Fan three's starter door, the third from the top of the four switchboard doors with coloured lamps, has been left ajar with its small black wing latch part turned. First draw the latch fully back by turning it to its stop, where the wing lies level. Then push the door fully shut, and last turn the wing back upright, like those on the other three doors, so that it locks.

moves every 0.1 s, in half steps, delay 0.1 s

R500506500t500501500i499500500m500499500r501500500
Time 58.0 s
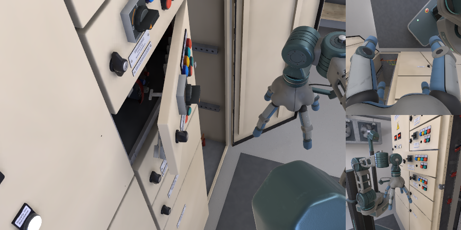C552 R548710404500600500408500461160t500407658i593500658m500593658r407500658e576655343

R491504495504500505500t500512500i488500500m500488500r512500500e493502479
R480504489512500512500e491506452
R467502479519498518500t500511499i489500499m500489499r511500499e500512433
R462498471523496523500t500511499i490500499m500490499r510500499e514516425
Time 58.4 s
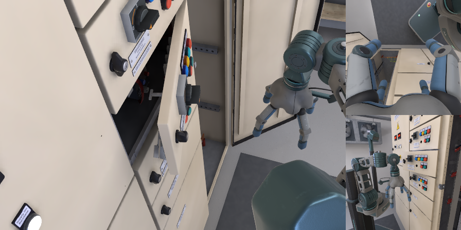C552 R545710402494600506408497460145t500418658i583500658m500583658r417500658e575655338

R461490464526494526500t500512500i489500500m500489500r511500500
R461484458528490525500t500512500i488500500m500488500r512500500
R458480452527486523500t500513500i488500500m500488500r512500500
R456474447526484521500t500512500i488500500m500488500r512500500
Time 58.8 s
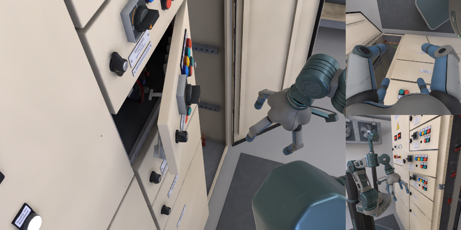C552 R536707395476594524412489453117t500433657i570500658m500570658r430500658e579661321

R453470444525482522500t500512500i488500500m500488500r512500500
R448466444521480524500t500512500i488500500m500488500r512500500
R444462445517478525500t500512500i488500500m500488500r512500500
R443458448516478528500t500512500i488500500m500488500r512500500
